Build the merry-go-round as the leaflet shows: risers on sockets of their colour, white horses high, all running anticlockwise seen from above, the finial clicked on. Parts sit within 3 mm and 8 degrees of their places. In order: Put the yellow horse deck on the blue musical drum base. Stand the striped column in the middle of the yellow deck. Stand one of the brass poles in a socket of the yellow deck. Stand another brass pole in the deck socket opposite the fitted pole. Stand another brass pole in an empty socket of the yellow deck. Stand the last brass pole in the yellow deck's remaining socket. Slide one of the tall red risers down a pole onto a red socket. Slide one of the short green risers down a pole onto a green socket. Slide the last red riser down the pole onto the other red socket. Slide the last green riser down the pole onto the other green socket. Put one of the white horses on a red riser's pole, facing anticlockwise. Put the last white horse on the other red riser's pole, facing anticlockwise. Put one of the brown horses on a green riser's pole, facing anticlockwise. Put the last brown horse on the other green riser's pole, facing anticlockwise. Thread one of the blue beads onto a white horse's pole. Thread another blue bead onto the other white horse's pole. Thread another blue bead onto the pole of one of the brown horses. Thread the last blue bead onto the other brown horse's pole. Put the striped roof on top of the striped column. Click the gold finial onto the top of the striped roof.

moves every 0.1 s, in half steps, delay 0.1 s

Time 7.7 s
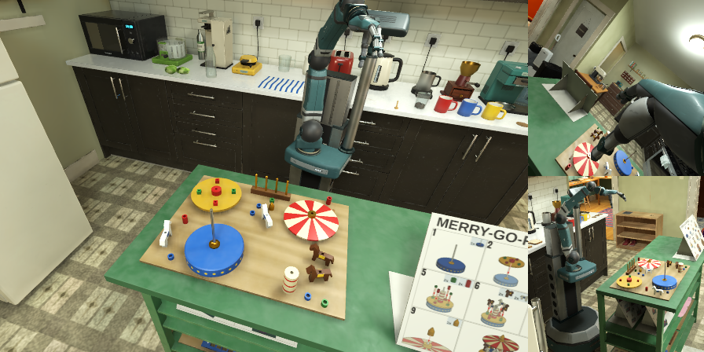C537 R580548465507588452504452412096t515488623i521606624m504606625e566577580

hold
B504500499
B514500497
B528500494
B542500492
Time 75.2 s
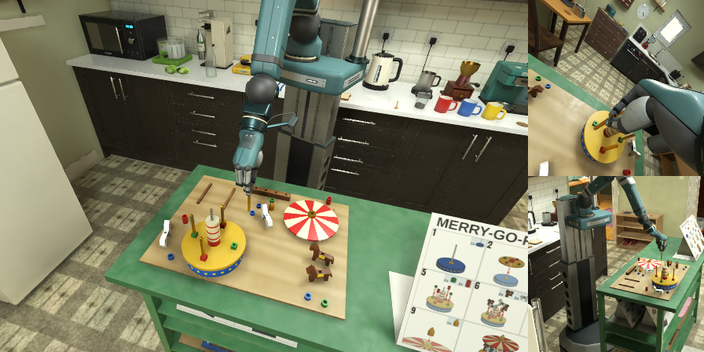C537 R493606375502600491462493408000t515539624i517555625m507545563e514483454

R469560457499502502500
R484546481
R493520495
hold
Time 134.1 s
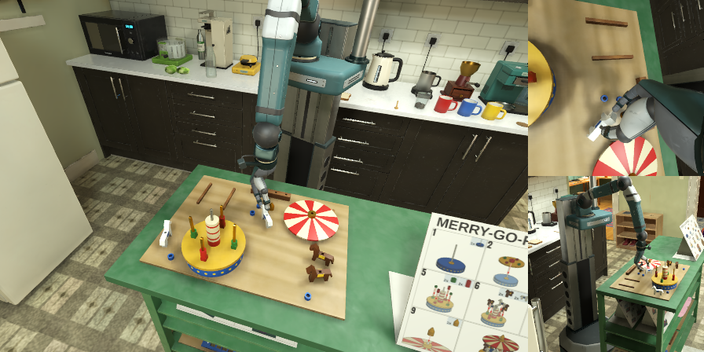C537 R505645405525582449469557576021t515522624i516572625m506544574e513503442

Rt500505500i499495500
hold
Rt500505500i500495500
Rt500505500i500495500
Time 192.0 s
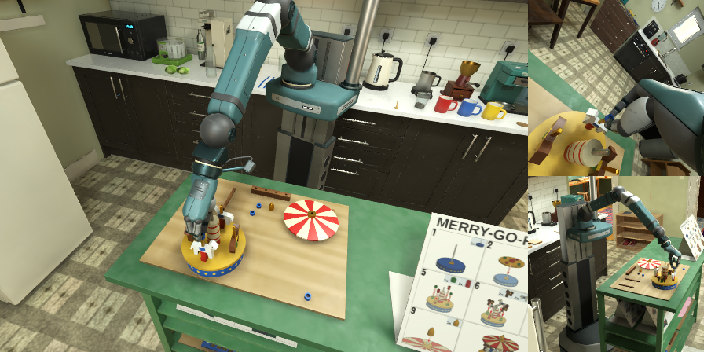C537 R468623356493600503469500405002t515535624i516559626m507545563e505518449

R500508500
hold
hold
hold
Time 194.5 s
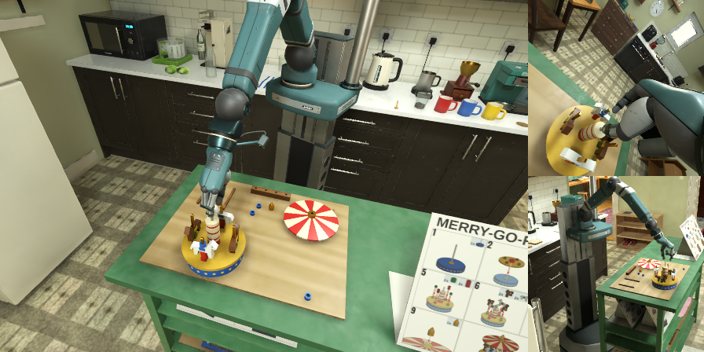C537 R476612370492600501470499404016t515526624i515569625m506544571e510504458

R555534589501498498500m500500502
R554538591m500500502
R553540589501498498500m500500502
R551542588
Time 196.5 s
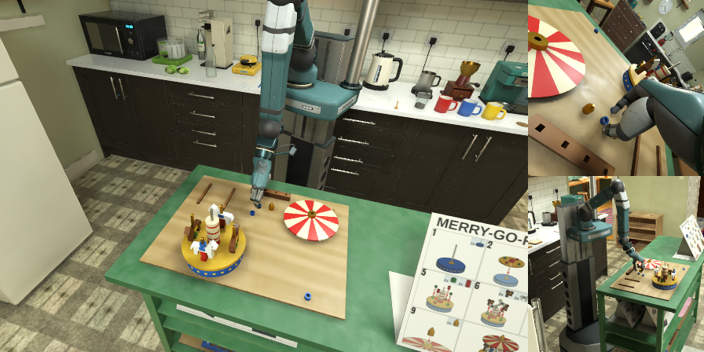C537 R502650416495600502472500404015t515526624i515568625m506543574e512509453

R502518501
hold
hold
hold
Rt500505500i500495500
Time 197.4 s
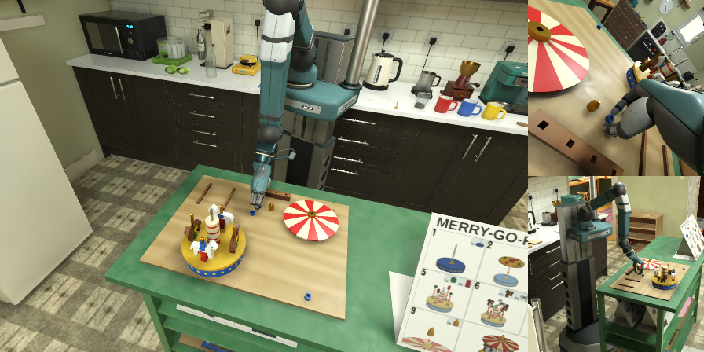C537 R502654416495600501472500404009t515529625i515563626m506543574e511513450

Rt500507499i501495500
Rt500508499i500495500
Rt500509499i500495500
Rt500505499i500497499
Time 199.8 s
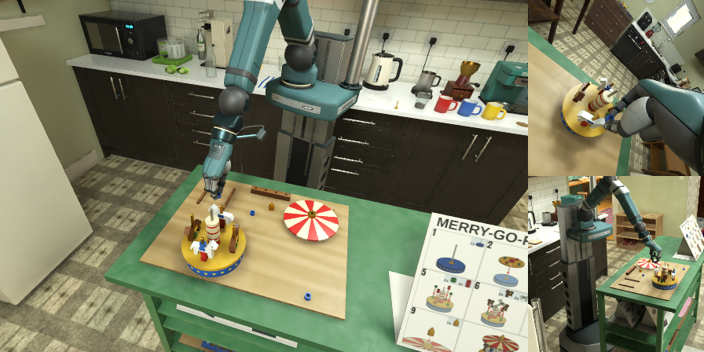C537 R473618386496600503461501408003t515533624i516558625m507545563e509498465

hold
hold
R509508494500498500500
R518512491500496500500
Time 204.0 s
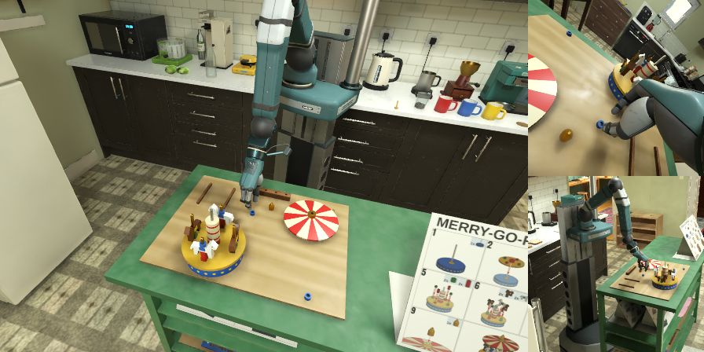C537 R496645407505600498456500410011t516528625i515566625m506543573e511507455

hold
hold
hold
R500522500t500498500i500502500
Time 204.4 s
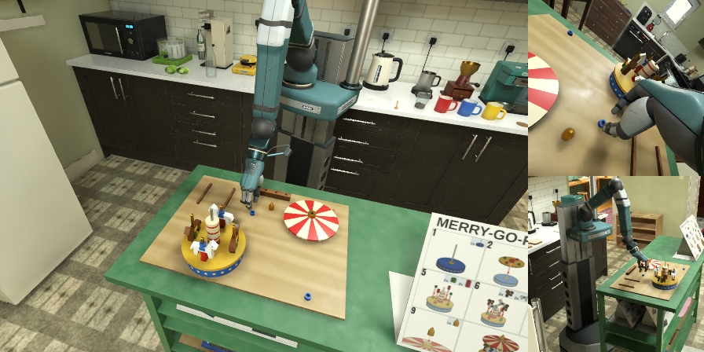C537 R497645407505600498457500410012t516528625i515566625m507544574e511507455

R499542502
R498546499
R498534499
R500518500
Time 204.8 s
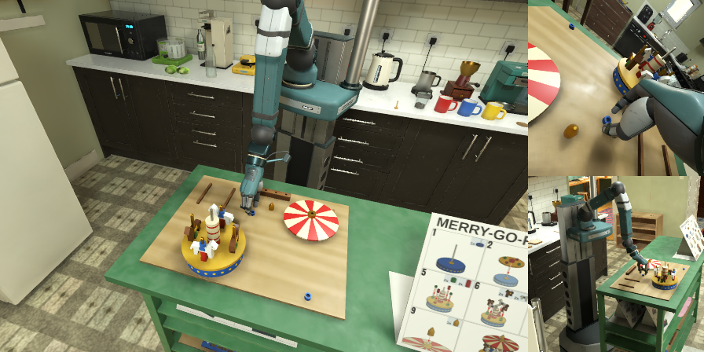C537 R496652407505600498457500410014t515526625i515567625m507544574e509512451

R501506503
hold
hold
Rt500507500i500495500
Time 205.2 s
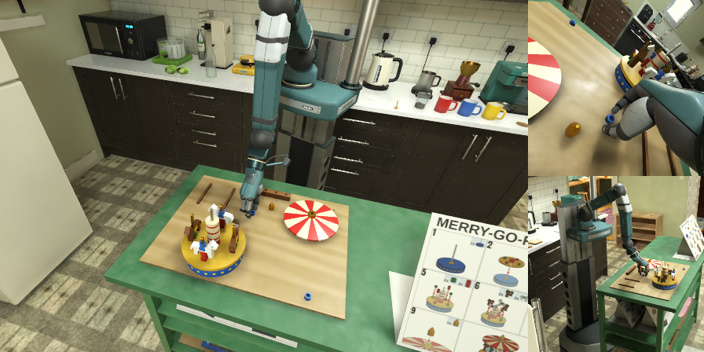C537 R496654407505600498456500410015t516526625i516568625m507544574e509515450

hold
Ri500495500
Rt499506500i500494500
Rt499506500i500494500
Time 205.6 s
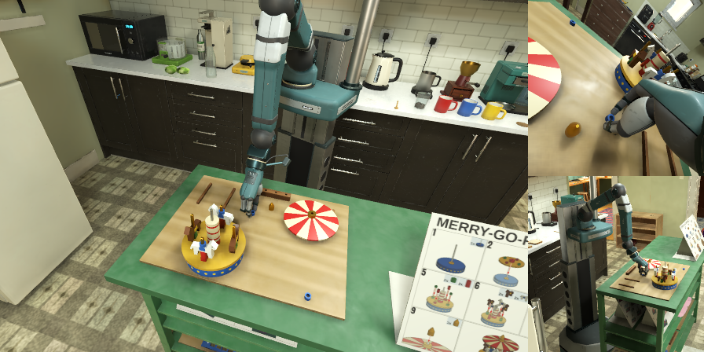C537 R497654407505600498456500410007t516532625i515563626m507544574e509514450

Rt500506500i501494500
Rt501503499i501496499
Rt501507497i501492497m500500498
Rt501510496i502488496m500500497
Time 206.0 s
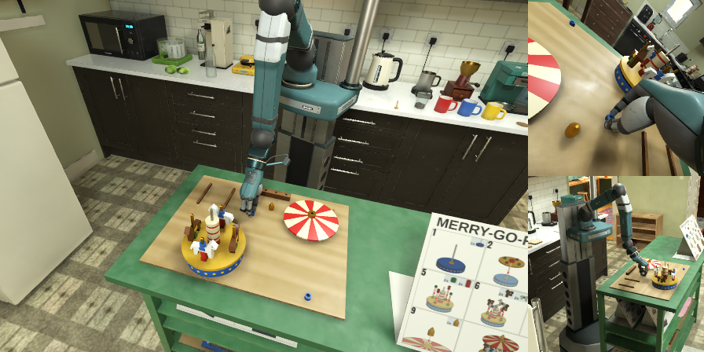C537 R496654407505600498456500410003t515535625i516561626m507544574e509514450

Rt501511496i502488496m500500497
R500496500m500500497
R496474495m500500497
R491444489500502500500t501511497m500500497
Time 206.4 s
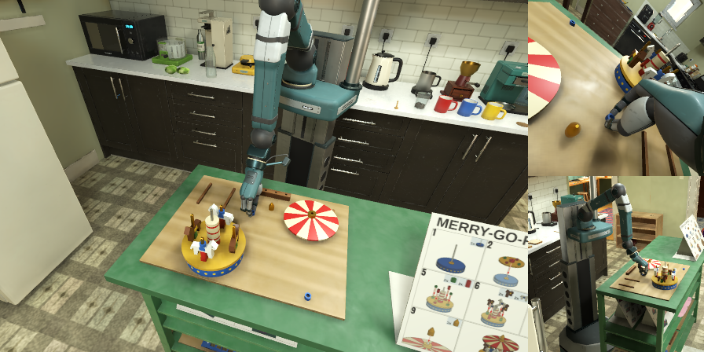C537 R496653407505600498456500410002t515536624i516560626m507544571e509514450

R475420476500504500500
R461408466500506500500m500500497
R447406457500506500500
R441410452500508500500
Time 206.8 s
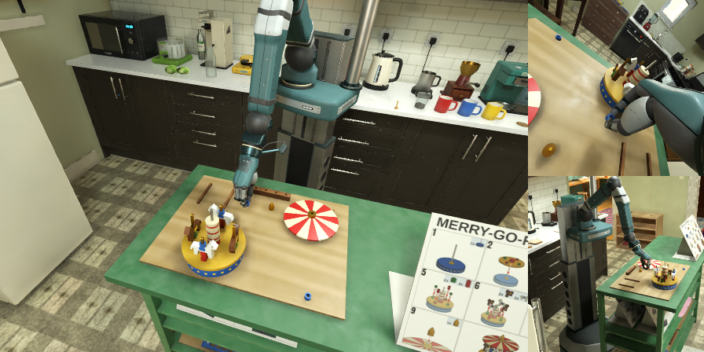C537 R491637402505600497454500411002t515536625i516560626m507544567e510504458

R436416449500508500500m500500497
R431422448500508500500
R426430445500508500500
R421438438500508500500t502511496m500501498
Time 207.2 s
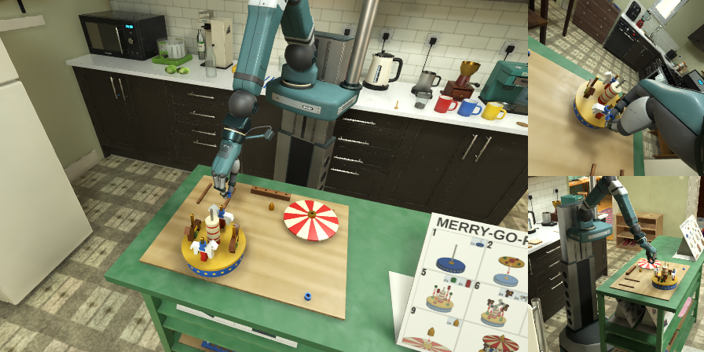C537 R478620391505600497449500414002t515536625i516560626m507544564e510497466

R416454435500508500500
R414474434500508500500
R428514446
R448546459499504502500
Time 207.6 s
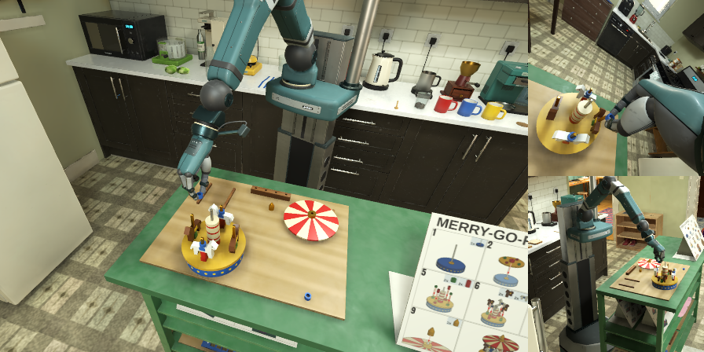C537 R461612378505600498444501417002t515536624i516560626m507545563e505500464

R473542479
R490518493
hold
R501500503
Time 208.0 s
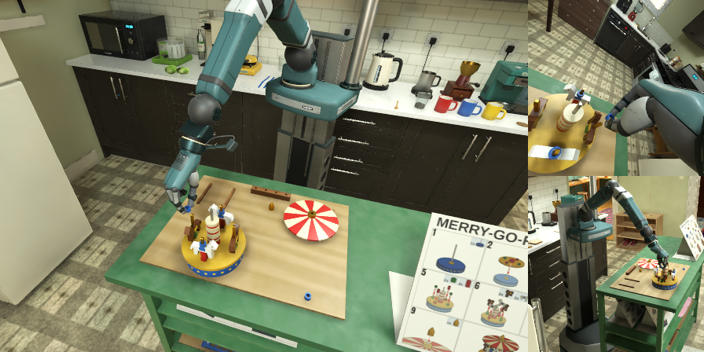C537 R456618374505600497443500418002t515536624i516560626m507545563e501508459

R500502500
R506506502
R514510505500498500500
R514510505
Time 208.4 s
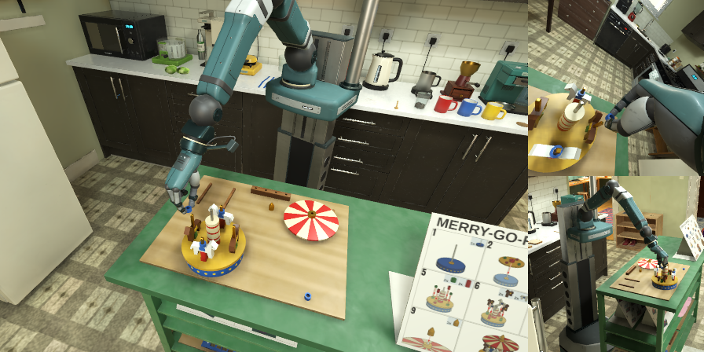C537 R457620375504600497444500417002t515536624i516560626m507545563e501508459

R508508503
R502510501
R498512499
R497512498
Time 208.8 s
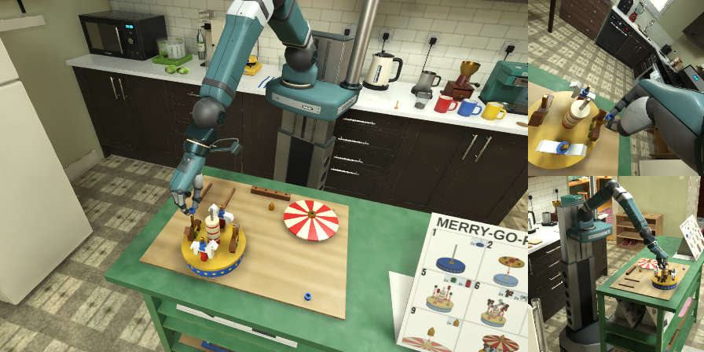C537 R458621375504600497444500417002t515536624i516560626m507545563e501508458

R497510498
R499512502
R499512502
hold
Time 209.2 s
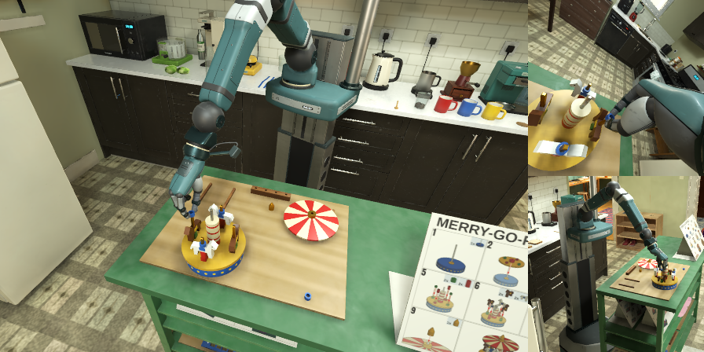C537 R458624375504600497444500417002t515536624i516560626m507545563e501510457

R500502500
hold
hold
hold
hold
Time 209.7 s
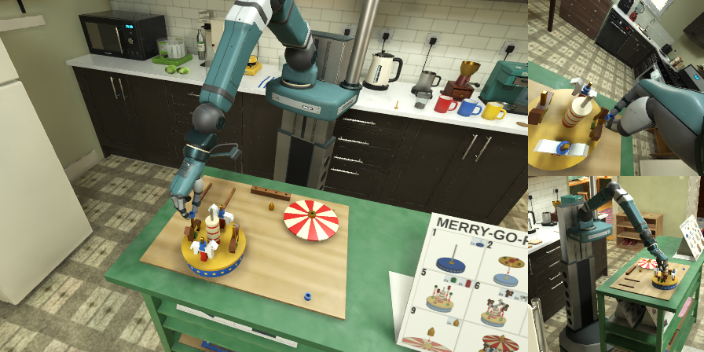C537 R458624375504600497444500417002t515536624i516560626m507545563e500511457

R499502502481524489500
R498506506461548478500
R498510511450560470500t503510497i501488496
R498512511449558468500
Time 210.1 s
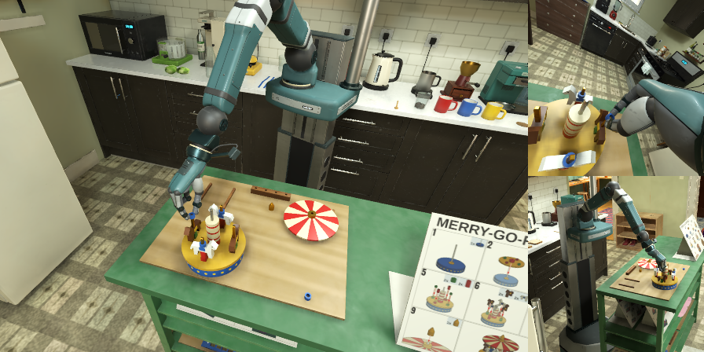C537 R458625375511597479427493432002t515536624i516560626m507545563e500510458

R499514509448554467500
R499516509446550465500
R499524509452542467500
R500532507460532473500t500511497
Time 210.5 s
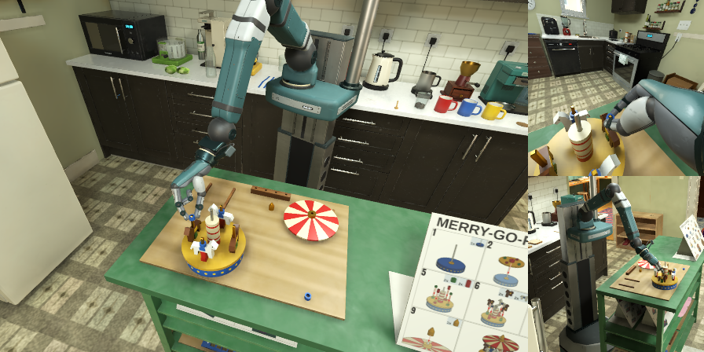C537 R458627375518578440406495466002t518535624i516560626m507545563e498512457

R498536503477518484500
R499534502
R500520500
R500508500
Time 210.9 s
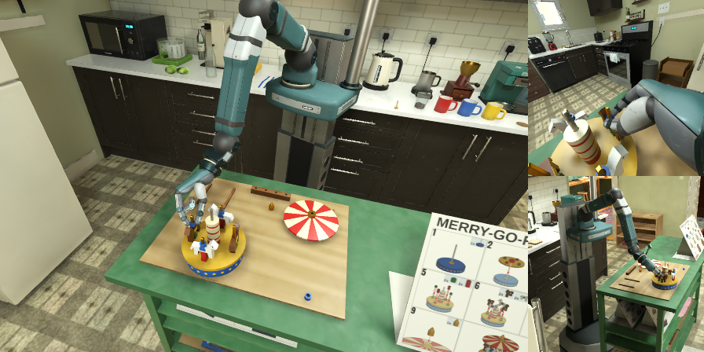C537 R458633375518567428403501477002t517535625i516560626m507545563e496520453

hold
hold
Rt499511496
hold
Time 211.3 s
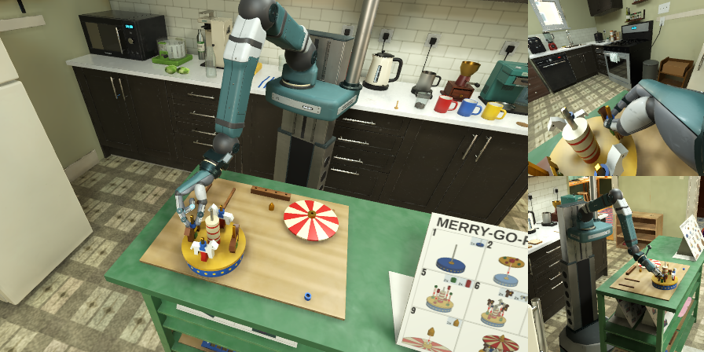C537 R458634375517567428403500477002t517535625i516560626m507545563e495521453

Rt500505498i501494498
R500498500t501500500i500499500
R500496500t501498500i500502500
R500494500t501496500i500504500
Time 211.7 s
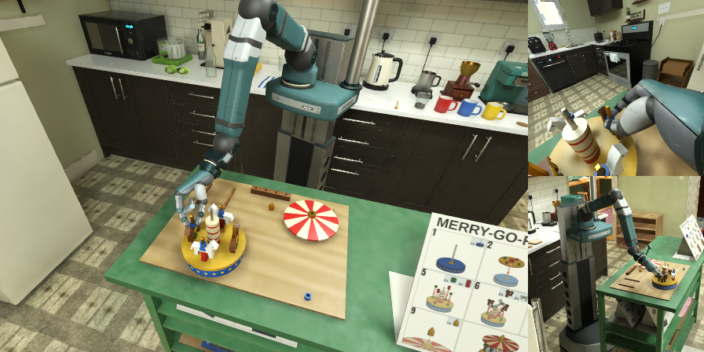C537 R458633375517567428403500477004t517534624i515561626m507545563e495520453

R500480500t500491500i500508500m500500502
R500460500t499492500m500497504
R507434497502498501500t498495500i499504500m500500505
R519410494503494502500m499500506
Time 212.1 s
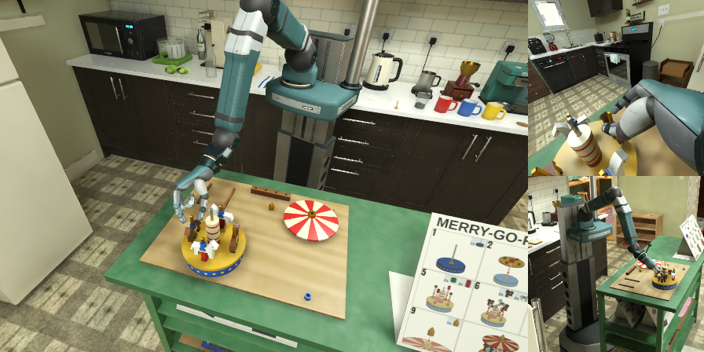C537 R458628375517567428403500477015t517526625i515568626m507543565e496517455

R541408479507484507500t499500500i500499500m499500506
R568428464515474513500m500500502
R589462452520466516500m500500502
R596496445524462519500m500500502
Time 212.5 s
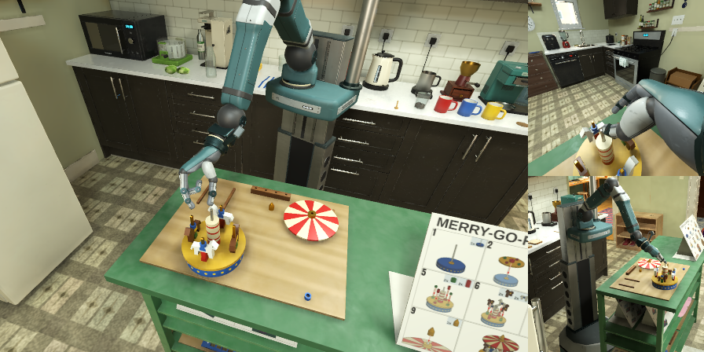C537 R468612371522573436407496464016t515525624i515568626m506544570e504505460

R600518443522458520500m500499503
R603526442521456522500m500500502
R604528443521456522500m500500502
R603532445521456522500
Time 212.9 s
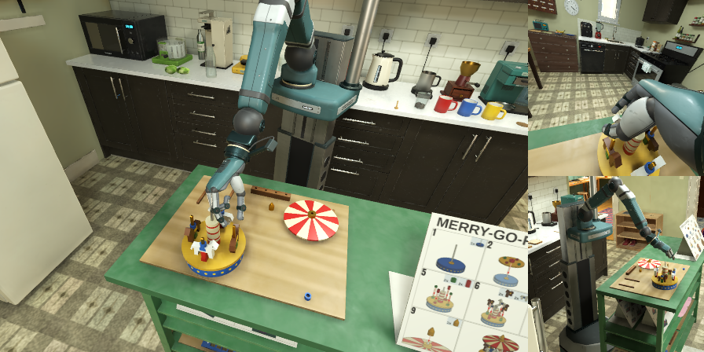C537 R488616360526586456422491438015t515525624i515568626m506543573e512505456

R602534446519456522500
R602538446517456521500
R603540449517456521500
R602542451516456523500
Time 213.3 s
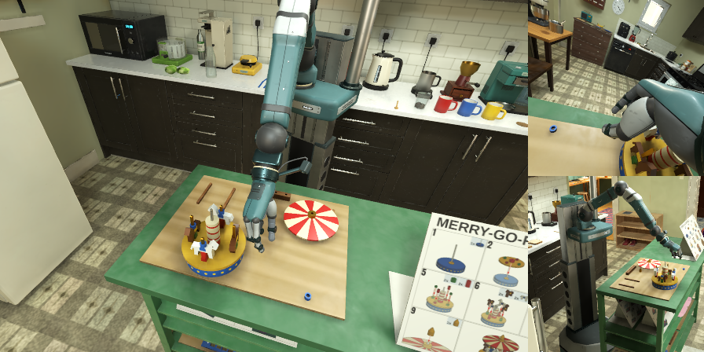C537 R510625349521595478450491414015t515525624i515568626m506543574e522514446

R599548451516454523500
R596556452515452525500
R582566459515454525500
R559578470513460523500
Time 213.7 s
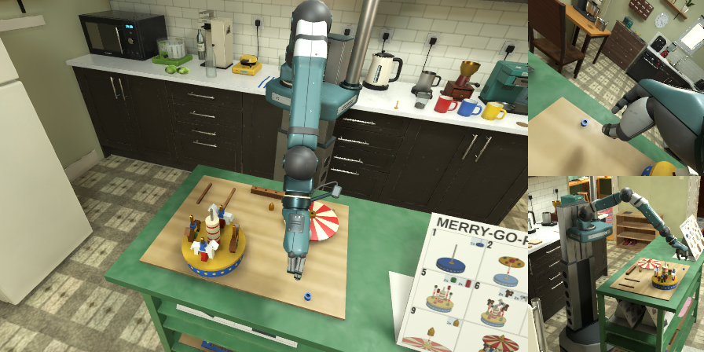C537 R527634340510599493479495402015t515525624i515568626m506543574e528524440

R533568484510470517500
R513538495
R503508499501496503500
hold
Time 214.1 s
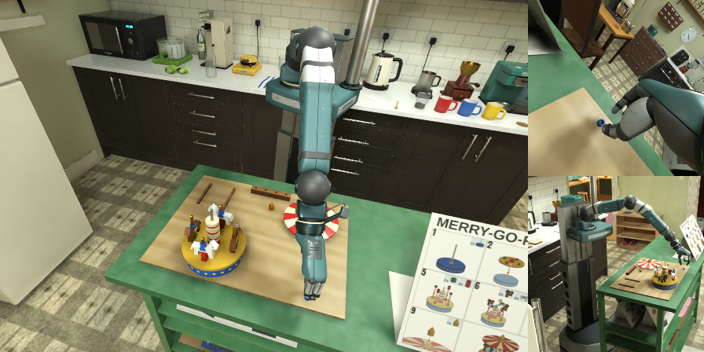C537 R532645338500600500496500400015t515525624i515568626m506543574e532537435

hold
R501522498
R500540500
R500546500
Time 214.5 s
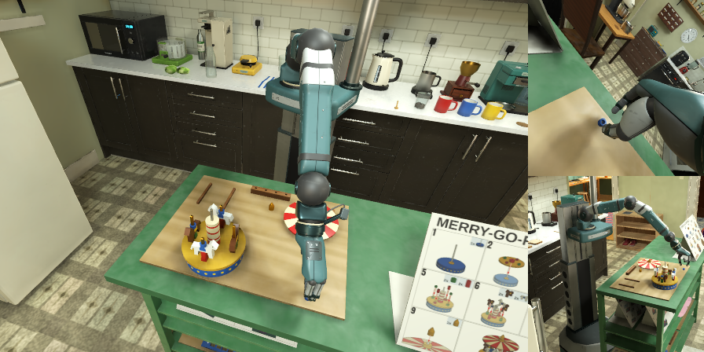C537 R532648338500600500496500400015t515525624i515568626m506543574e532538435

R498532499
R499520502
hold
hold
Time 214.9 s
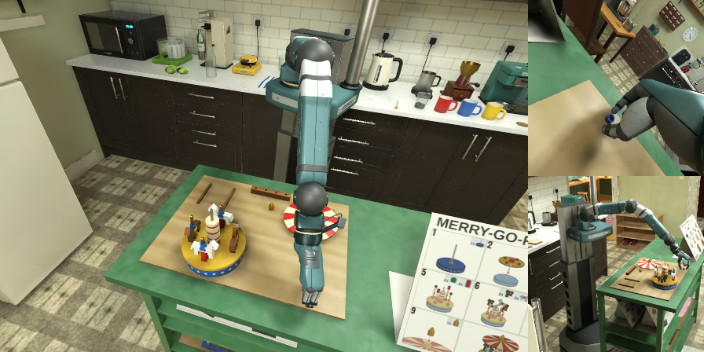C537 R532654338500600500496500400015t515525624i515568626m506543574e532544434

R500500500t500505500i500493500
hold
Rt500505500i501492499
Rt500505500i501492499
Rt500504500i501493500
